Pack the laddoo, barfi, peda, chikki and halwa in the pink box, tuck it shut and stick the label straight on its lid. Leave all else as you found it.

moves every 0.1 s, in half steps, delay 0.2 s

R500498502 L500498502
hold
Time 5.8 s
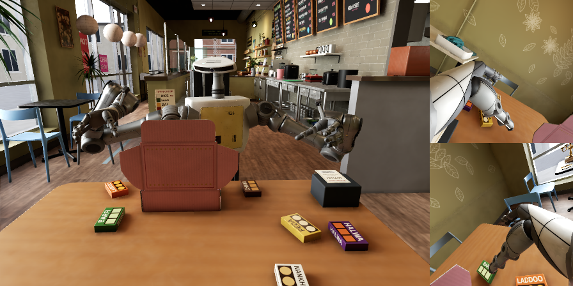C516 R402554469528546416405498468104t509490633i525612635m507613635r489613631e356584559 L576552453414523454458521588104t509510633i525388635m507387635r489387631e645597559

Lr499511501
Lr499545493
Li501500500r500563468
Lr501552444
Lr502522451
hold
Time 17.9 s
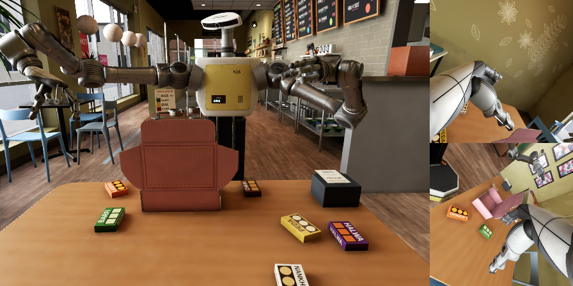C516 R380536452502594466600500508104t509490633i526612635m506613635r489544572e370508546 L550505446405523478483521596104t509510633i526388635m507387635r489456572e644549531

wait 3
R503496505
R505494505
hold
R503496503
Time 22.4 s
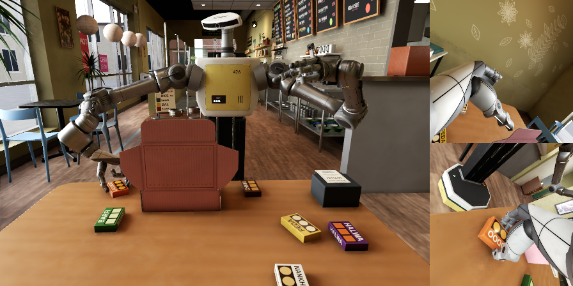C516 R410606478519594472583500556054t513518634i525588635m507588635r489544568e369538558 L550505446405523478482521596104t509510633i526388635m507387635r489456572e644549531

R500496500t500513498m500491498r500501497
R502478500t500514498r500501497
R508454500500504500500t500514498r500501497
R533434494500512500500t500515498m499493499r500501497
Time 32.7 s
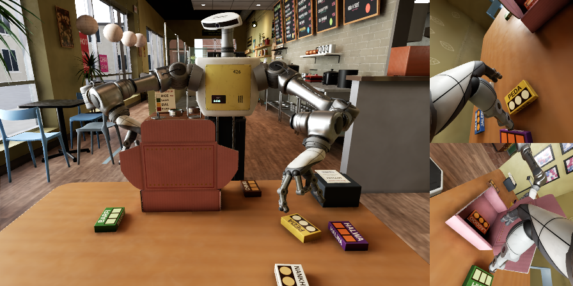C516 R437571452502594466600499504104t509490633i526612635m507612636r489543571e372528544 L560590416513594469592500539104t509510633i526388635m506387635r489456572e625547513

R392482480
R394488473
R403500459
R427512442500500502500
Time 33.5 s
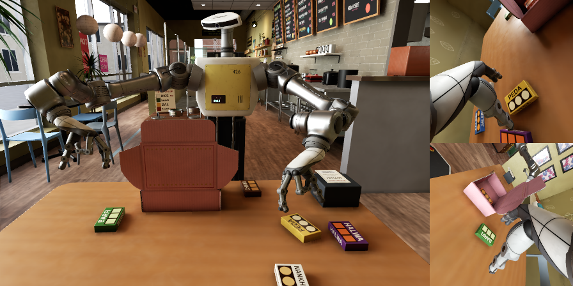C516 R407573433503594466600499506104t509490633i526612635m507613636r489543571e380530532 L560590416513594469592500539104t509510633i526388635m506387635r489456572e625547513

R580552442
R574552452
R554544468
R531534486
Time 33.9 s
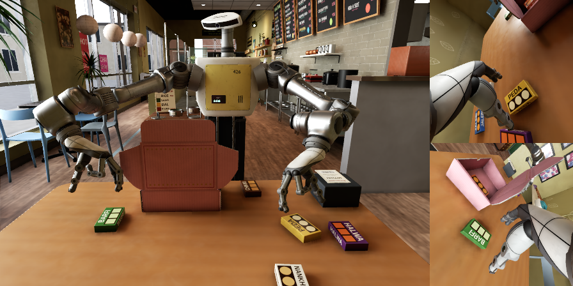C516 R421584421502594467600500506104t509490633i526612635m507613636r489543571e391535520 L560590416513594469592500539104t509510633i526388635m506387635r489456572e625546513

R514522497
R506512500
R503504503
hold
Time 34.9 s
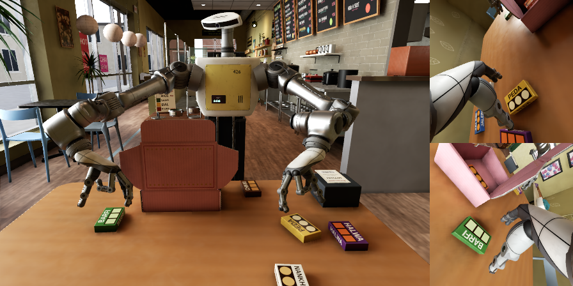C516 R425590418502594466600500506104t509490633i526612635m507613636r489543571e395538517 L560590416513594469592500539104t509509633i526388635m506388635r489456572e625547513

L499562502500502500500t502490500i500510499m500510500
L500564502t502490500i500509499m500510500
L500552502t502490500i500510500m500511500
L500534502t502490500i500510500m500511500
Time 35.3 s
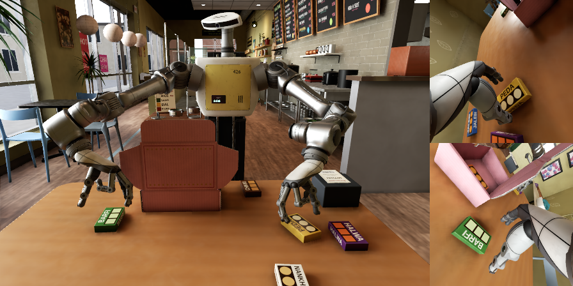C516 R425590418502594466600500506104t509490633i526612635m507613636r489543571e395538517 L560602416512594469593500538079t511496634i526402635m506400635r489456572e623552514

L500516502t502490500i500510500m500511500
Lt502490500i500510500m500511500
Lt500497500i500505500m500505500
Lt500501500i500500501m500501500
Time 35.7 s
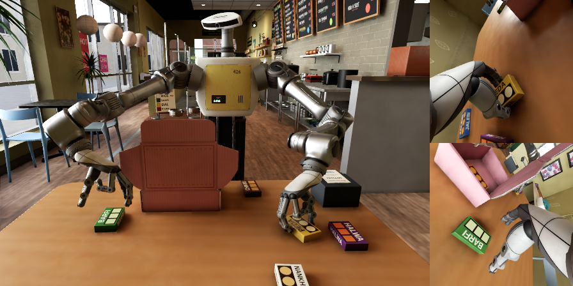C516 R425590418502594466600500506104t509490633i526612635m507613636r489543571e395538518 L559606416512594469593500538055t513484634i526413635m506413636r489456572e622554515

L503500503t500495499i500502500m500502499r500500499
Lt501488499i500504500m500505499r500500497
Lt501485498i500506499m500507498
L502500501500500498500t501487498i500507499r500500497
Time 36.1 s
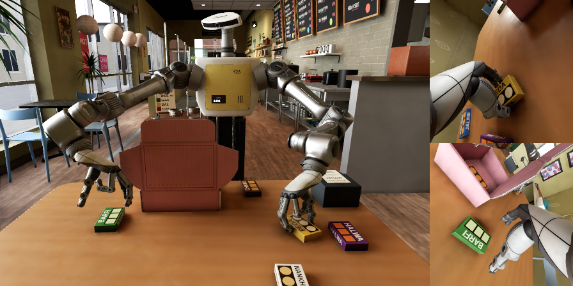C516 R425590418502594466600500506104t509490633i526612635m507613636r489543571e395538517 L560606416512594469593501538054t513484634i525413636m506414635r489456570e622554515

Lt501486498i500509499m500509498r500500497
Lt501486498r500500497
L501494504t501486498r500500497
L501474506t500486498r500499497
L494454516t501486498r500499497
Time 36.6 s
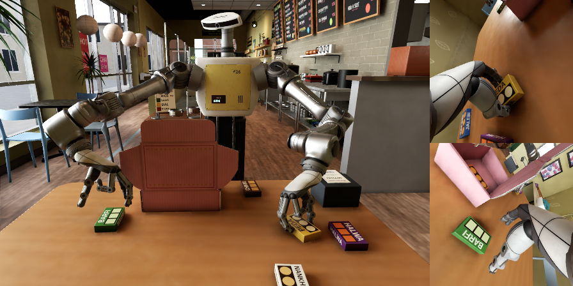C516 R425590418502594466600500506104t509490633i526612635m507613636r489543571e395538517 L560606416512594469593500538053t513483634i526414635m507414635r489456566e622554515

L474444544t501486498r500499497
L453450574t501486498
L442460589500504500500t501486498r500499498
L437468593500508500500t501486498
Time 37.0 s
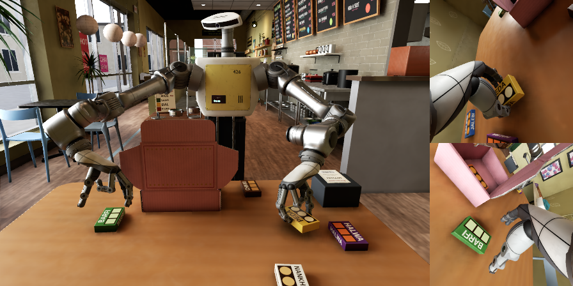C516 R425590418502594466600500506104t509490633i526612635m507613636r489543571e395538518 L556598422513594468593500538053t513483634i526414635m507414635r489455562e626553517

L435474593500510502500t501486498r500498499
L433476592500514502500t501486498
L428476589502516500500t501486498
L420474582502518500500t501486498
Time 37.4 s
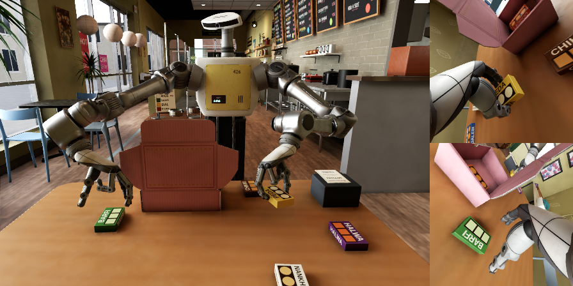C516 R425590418502594466600500506104t509490633i526612635m507613636r489543571e395538517 L543592441511594467594501533053t513483634i526415635m507414635r489453560e628556521

L411472572502518500500t501485498
L406472561500518502500t501485498
L400472544500518502500t501485498
L394472529500518500500t501486498
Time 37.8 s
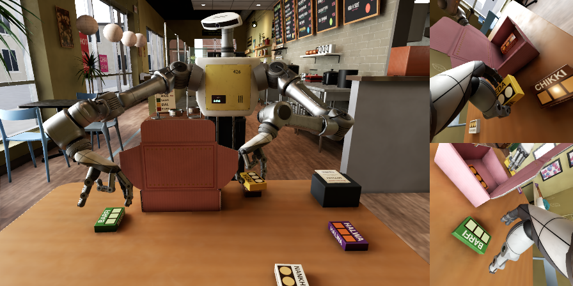C516 R425590418502594466600500506104t509490633i526612635m507613636r489543571e395538517 L526586457507594466598500521053t513483634i526415635m507414635r489453560e621558517

L392470513502518500500t501486498
L391472503502516501500t501485498
L394478496500514502500t501485498
L403488494499510502500t501485498
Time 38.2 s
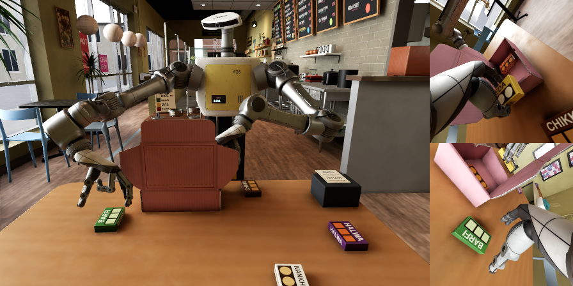C516 R425590418502594466600500506104t509490633i526612635m507613636r489543571e395538517 L503581461503594466600499509053t513483634i526415635m507414635r489453560e603555507

L432502493498506500500t501485498
L462514495t501485498
L487516499t501485498i499507499
L500512502t501485498
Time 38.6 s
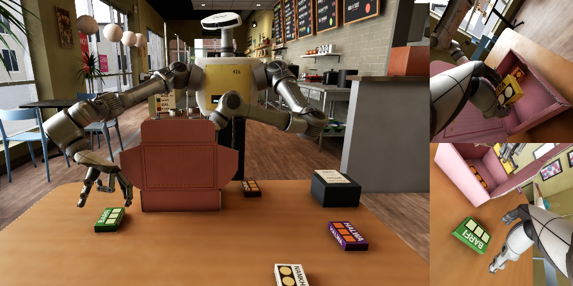C516 R425590418502594466600500506104t509490633i526612635m507613636r489543571e395538517 L485580460501594466600499502053t513483634i526415635m507414635r489453560e590553502

Lt501485498
hold
hold
L502516501500498502500
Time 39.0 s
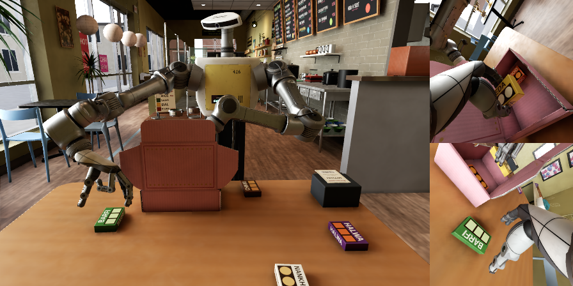C516 R425590418502594466600501506104t509490633i526612635m507613636r489543571e395538517 L484583460501594466600500502053t513483634i526415635m507414635r489453560e589554503

L502538501500496502500
L502562501500496500500
L503572503
L503570503500498500500
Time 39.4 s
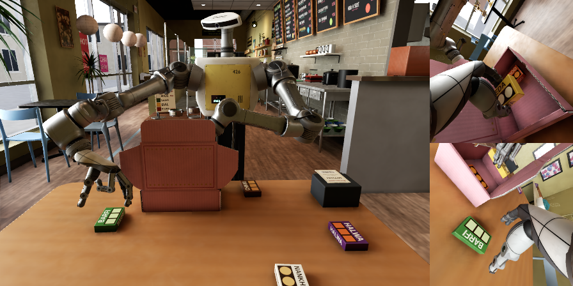C516 R425590418502594466600500506104t509490633i526612635m507613636r489543571e395538517 L484588460501594467600500504053t513483634i526415635m507414635r489453560e589559505

L502562501
L500546502
L501530504
L501514504
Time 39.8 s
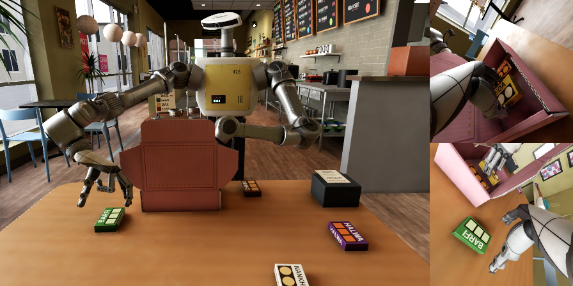C516 R425590418502594466600500506104t509490633i526612635m507613636r489543571e395538517 L485603459502594467600500505053t513483634i526415635m507414635r489453560e589565509

hold
L502498501
hold
R501500504t500503501i500496501m500498500 Lt501489499i499505500m500506499
R500516516t501507501i500493501m500495500 Lt500496500i500502500m500502500
R499536527t502510501i500490501m500492500 L500496502t500501500i500499500m500499500
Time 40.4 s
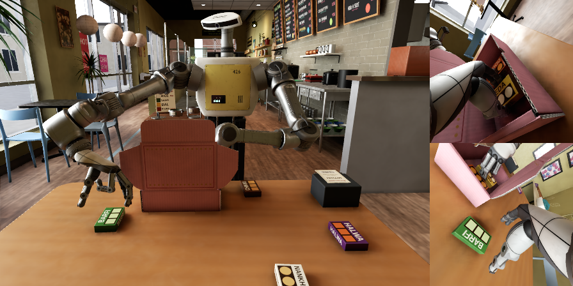C516 R425590418502594466600500506104t509490633i526612635m507613636r489543571e395538517 L484606460501594467600500505053t513483634i526415635m507414635r489453560e589566510

R499556529t502510500i500490500m500490500 L500494502
R500566525t501509500i500490500m500489500 L500492502i500499500m500499500
R502558514t501508500i500491500m500489500 L502480501t500501500i500499500m500499500
R502540508t502509500i500491500m500490500 L502462501t500502500i500497500m500497500
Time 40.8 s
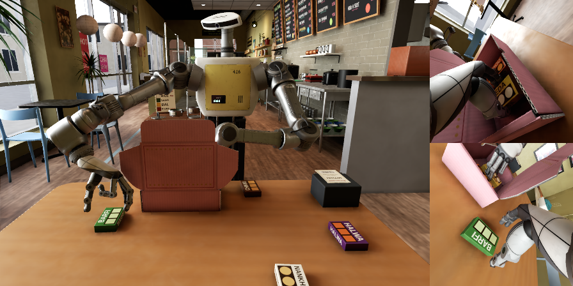C516 R424599423501594466600501506082t511502634i526599636m507602636r489543571e393544522 L484605460502594467600500505056t513486634i526413635m507413635r489453560e589566510

R503518503t501509500i500491500m500490500 L502432501t499507500i500494500m500494500r500502503
Rt501509500i500490500m500490500 L505408503t499509500i500491500m500491500r500503507
R500502502t501509500i500490500m500495500 L521398503t498510500i500490500m500490500r500503507
Rt499496500i500496500m500495500 L541406506t498510500i500489500m500489500r500501506
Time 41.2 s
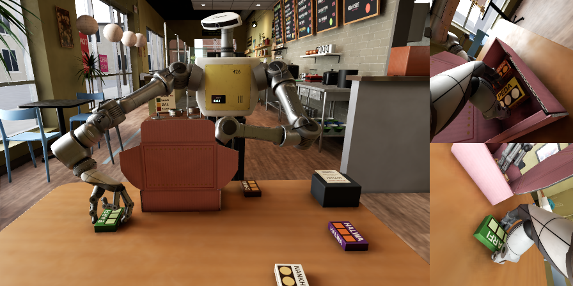C516 R425606424502594466600500506061t512513634i525590636m507589636r489543571e394547522 L485595460501594466600500505066t512490634i526408635m507408635r489454562e589560506

Ri500499499m500500499 L572434508t498510500i500489500m500489500r500500504
Rt500504499i500497499m500497499 L597466506500502500500t498510500i500490500m500489500r500500503
Rt501513499i500494500m500495499r500500497 L610498501t499509499i499496500m500492500
Rt501517498i500492500m500493499 L612516494i500496499
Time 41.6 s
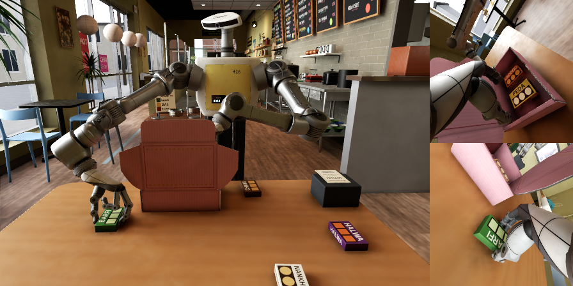C516 R424606424502594466600500506059t512511634i525587635m507585635r489543571e394547522 L495579461501594466600500505094t510503634i526393635m507394636r489456570e602553505

Rt500513498i500492499m500492498r500500497 L610528486
Rt500513498i500490499m500489498r500500497 L606532479
Rt500513498r500500497 L604532469
Rt500513498r500500497 L604530461
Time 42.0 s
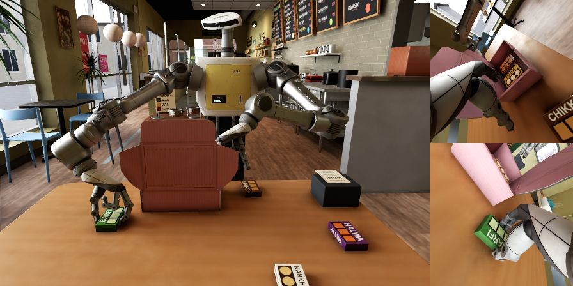C516 R425606424502594466600500506053t513516634i525586635m507585635r489543568e394547522 L518582459501594466600501504104t509510633i526388635m507388636r489456571e621553514

Rt500514498i500492499r500501497 L600528454500502500500
Rt500514498m500491498r500501497 L596524449
Rt500514498r500501497 L595520445
Rt500514498r500501498 L594516441
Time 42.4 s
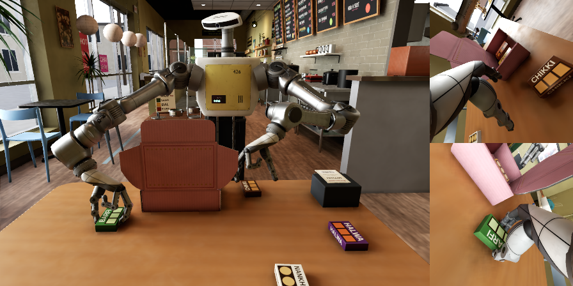C516 R425606424502594466600500506053t513516634i525585635m507584635r489544564e394547522 L539588450500594466600501503104t509510633i526387635m507388636r489456571e633549520

Rt500514498 L591510435500500498500
Rt500514498r500502499 L588504432
Rt500514498 L585496431
Rt500515498r500501499 L583490427500500500500
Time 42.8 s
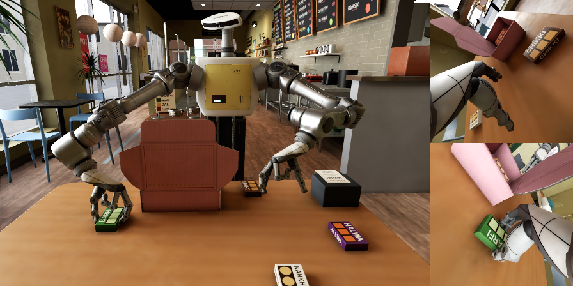C516 R425606424502594466600500506053t513515634i525585635m507584635r489545561e394547522 L558592437500594466600501503104t509510633i526387635m507388636r489456571e636544521

Rt500515498 L581486428
Rt500514498 L578482424
Rt500514498 L574480425
Rt500514499 L567482431500500498500
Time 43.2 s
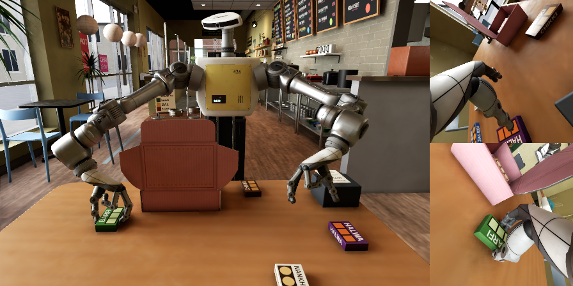C516 R425606424502594466600500506053t513515634i525585635m507584635r489546560e394547522 L575590421500594466600501503104t509510633i526387635m507388636r489456571e633539516

Rt500515499 L551492448
Rt500515498 L531502467
Rt500515498 L513508486
Rt500515498 L503508497
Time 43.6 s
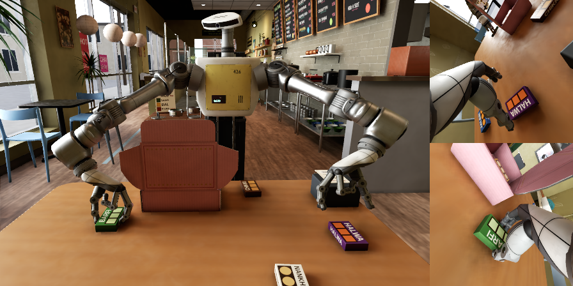C516 R425606424502594466600500506053t513515634i525585635m507584635r489546560e394547522 L588588408500594467600501502104t509510633i526387635m507388636r489456571e624535508

Rt500514498m499491498 L500506502
Rt500514498
Rt500514498
Rt500515498
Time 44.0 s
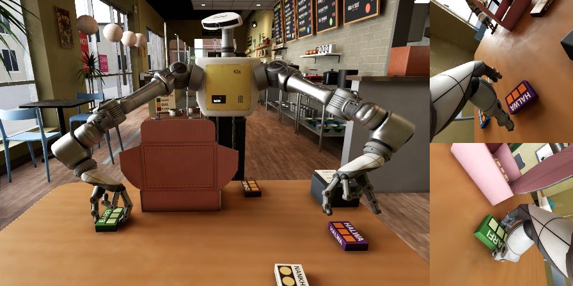C516 R425606424502594466600500506053t513515634i525585635m507584635r489546560e394547522 L589590407500594466600500502104t509510633i526387635m507388636r489456571e624535508

Rt500515498
Rt500515498
Rt500514498 L499498502
Rt500514498 L497498503
Rt500514498
Rt500515498
Rt500515498
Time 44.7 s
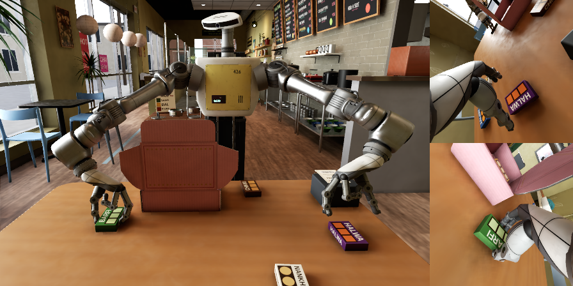C516 R425606424502594466600500506053t513515634i525585635m507584635r489546560e394547522 L589590407501594466600500503104t509510633i526387635m507388636r489456571e624536508

Rt499514498
R499490502t499514498
R496470501t499514498
R478448502t499515498i500494500
R449434503t499515498e484460496
R424430509t499515498e479454499
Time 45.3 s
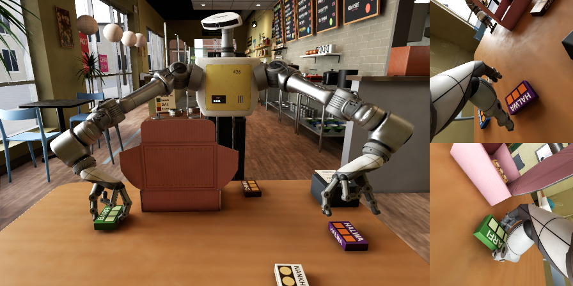C516 R423602424502594466600500506053t513515634i526584635m507584635r489546560e392544523 L588590407501594466600500503104t509510633i526387635m507388636r489456571e624536508

R413432516500502500500t499515498e476456504
R426436535t499515498
R454444561t499515498
R494456582t499515498
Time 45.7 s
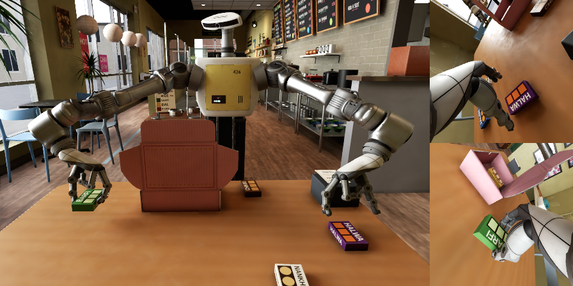C516 R407588427501594466600500505053t513515634i526584636m507584635r489546560e385536527 L588590407501594466600500503104t509510633i526387635m507388636r489456571e624536508

R534474591500502500500t499515498
R564488589t499515498
R579496583t499515498e468490560
R587500575t499515498e478490543
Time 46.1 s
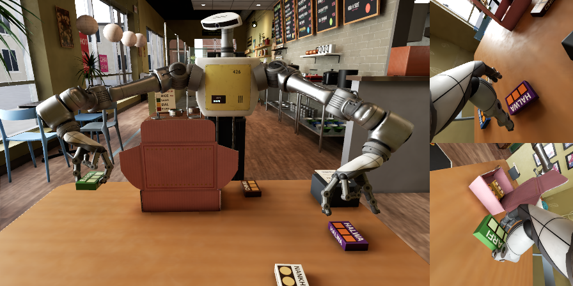C516 R411582444500594465600501504053t513515634i526584636m507584635r489546560e373532544 L588590407501594466600500503104t509510633i526387635m507388636r489456571e624536508

R592502569501500498500t499515498m500491498
R596502562t499515498
R602500552501502498500t499515498
R606496537t499515498
